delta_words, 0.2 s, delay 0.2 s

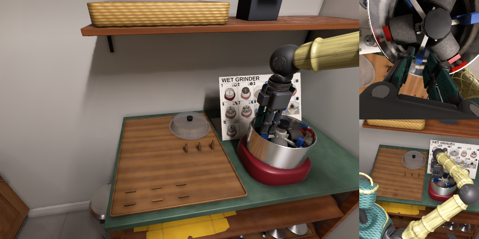R 306 376 513, 1 100 1, 16 0 -99, 29. Base. Head 8 34. Camera 567, 0 56 83, 100 0 0

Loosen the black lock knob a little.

R right 34 up 56 away 4 tipaway 0 B500500500 E500500
